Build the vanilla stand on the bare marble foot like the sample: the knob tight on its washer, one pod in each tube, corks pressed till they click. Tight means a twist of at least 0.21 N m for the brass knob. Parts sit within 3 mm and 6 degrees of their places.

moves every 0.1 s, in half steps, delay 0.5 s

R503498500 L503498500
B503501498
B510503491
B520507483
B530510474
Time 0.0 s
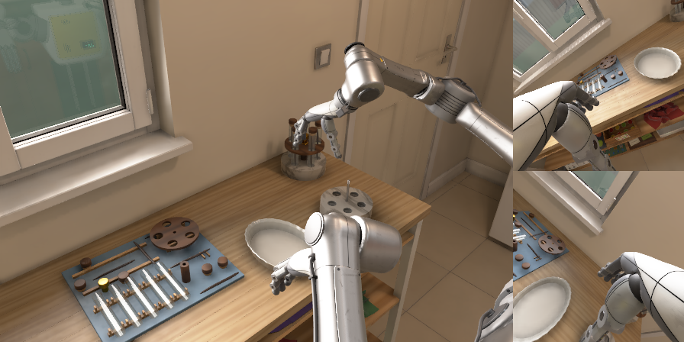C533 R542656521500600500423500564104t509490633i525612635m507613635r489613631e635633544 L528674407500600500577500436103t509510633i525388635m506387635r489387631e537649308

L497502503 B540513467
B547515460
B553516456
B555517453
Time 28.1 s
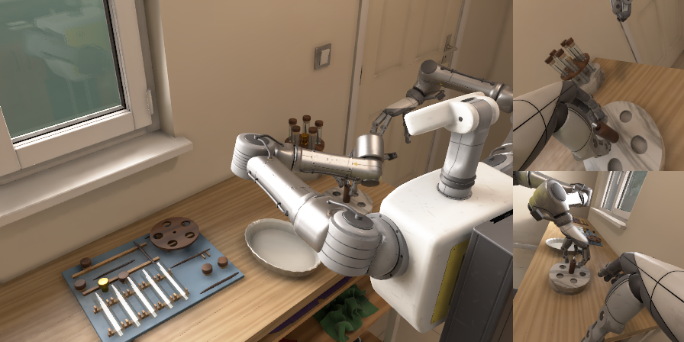C533 R618694602488593465403482484104t509490633i525612635m506613635r489613631e705650561 L575716562499600501535501406037t514476634i525423635m506423635r489456571e500656508

Lt494546479i498461482m499452480r496412534
Li499476484r499414507
Lm500484489r503448488
Lt500503496m500493494r503481489
Lr502493495
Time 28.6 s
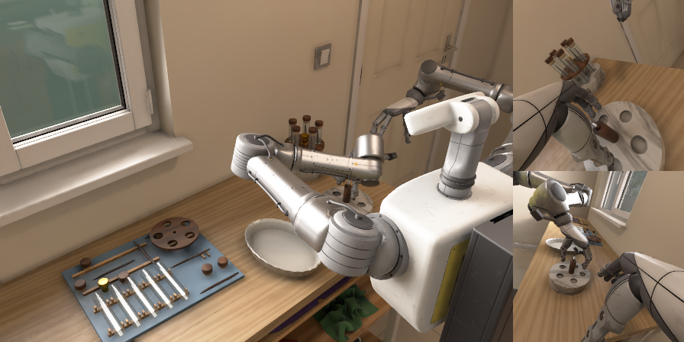C533 R618694602488593465403482484104t509490633i525612635m506613635r489613631e705650561 L575716562499600501535501406103t509512632i526382627m507390631r487446603e500656508

L496490496t500498502i500503504m500505505r501503504
L489474494500504500500t501494504i500507507m500509509r501508509
L460466486500514500500t501492508i500510510m500512511r500512511
L419468474500528500500t501489509i500511509m500511509r500511509
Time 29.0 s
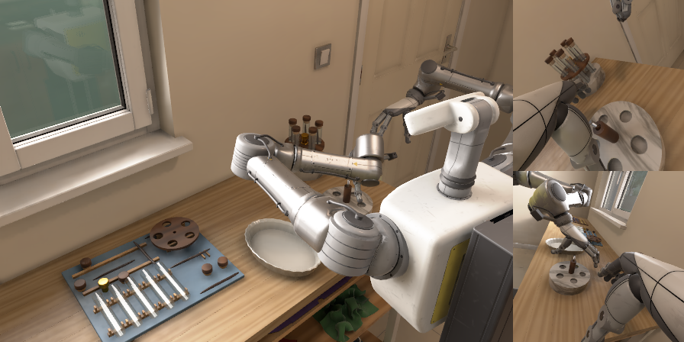C533 R618695602488593465403482484104t509490633i525612635m506613635r489613631e705650561 L575716562499600501535501406103t506539615i525358612m507359614r488360610e500656508

L384480461499540499500t501489507i500511509m500511508r500511508e373488398
L365494457499544499500t501489505i500511508m500511508r500511508e363490371
L361502456501548499500t501492504i500511508m500505504r500505503e380492357
L364506456500548500500t501495502i500506504m500505503r500505503e397492351
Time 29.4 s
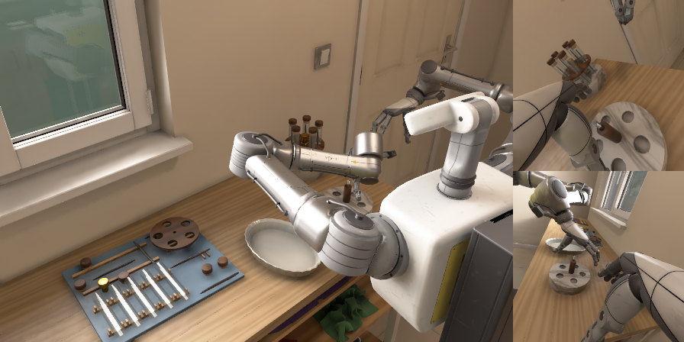C533 R619695602488593465403481484104t509490633i525612635m506613635r489613631e705650561 L570712560499600501528501404103t506532621i525366620m507368623r489368619e496653506

L363506457500548500500t500497501i500505503r500503502e418478349
L363508457499546499500t500497501
L375504461499542499500t499503499i500504502m500502501
L401500470500532500500t499506497i500501500m500501501
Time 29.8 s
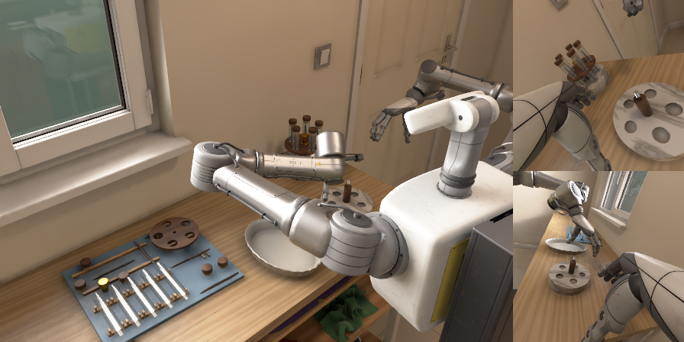C533 R618694601488593465403482484104t509490633i525612635m506613635r489613631e705650561 L547711553499600501501501400103t508520628i525378629m507379631r489378627e470651481

L425502476500526500500t500502498
L432504478500524500500t500500499
L432502478500524500500t500497501e498468467
L431504476499524501500t500496502
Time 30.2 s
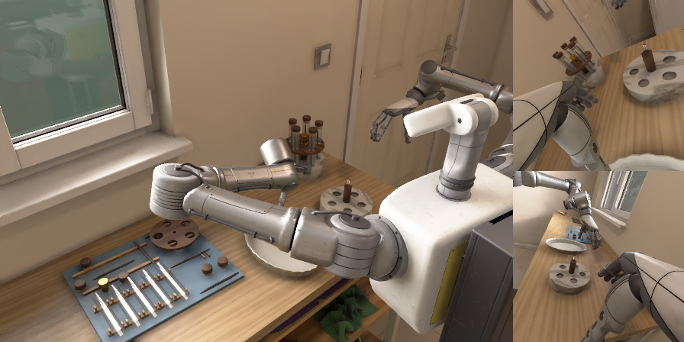C533 R618694602488593465403482484104t509490633i525612635m506613635r489613631e705651561 L517712544500600501465501406103t508518629i525384633m507382632r489381628e457645452

L431502479499524501500t500496501i499502501m500501500
L432504478499522501500t500490502i499505502m500503500
L432502478499524501500t500499500i500499500m500500499
L431502476499524501500t500501501
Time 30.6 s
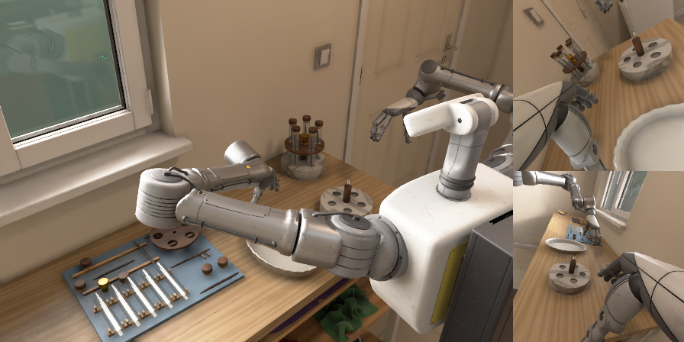C533 R618695602488593465403482484104t509490633i525612635m506613635r489613631e705650561 L505713540500600501451501413103t508519628i525383632m507382633r489381629e455639441

L433502476500524500500m500498500
L433502476500524500500
L418504472499530501500
L391506465499538501500e496530510
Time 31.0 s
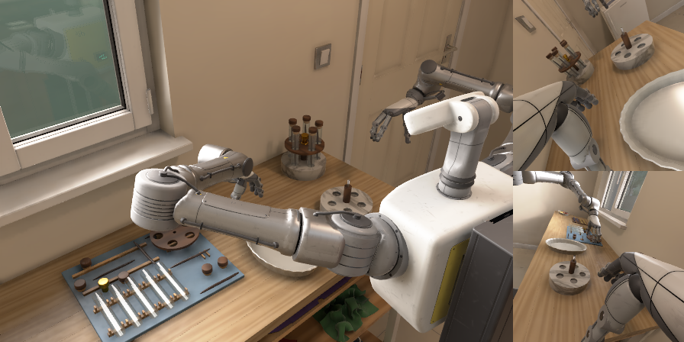C533 R618695602488593465403482484104t509490633i525612635m506613635r489613631e705650561 L490714536500600501438500422103t509511630i525386633m506384633r489381629e454638436

L375508461499544501500e497532523
L374510463499544501500e500530537
L394518468497538500500e503530548
L421528478497528500500
